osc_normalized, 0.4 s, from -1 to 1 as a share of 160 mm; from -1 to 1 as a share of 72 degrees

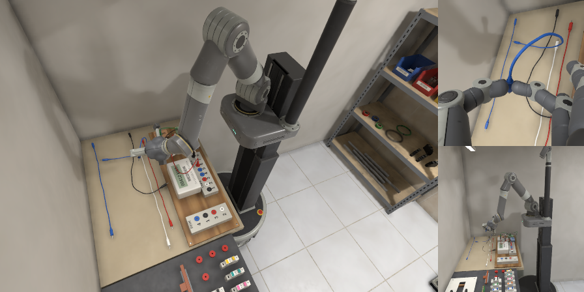R 556 -6 1101, 55 -53 -65, -83 -24 -51, 4, tips 0 -16 159, 30 94 177, 0 11 161, -30 94 177. Base. Camera 590 678 1952, -34 -55 -76, -91 40 11

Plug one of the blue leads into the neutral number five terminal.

[-0.267, -0.504, 0.049, -0.204, 0.115, -0.070, 1.00, 0.000, 0.000, 0.000, 0.000, 0.000, 0.000, 0.000, 0.000, 0.000, 0.000, 0.000, 0.000, 0.000, 0.000, 0.000]
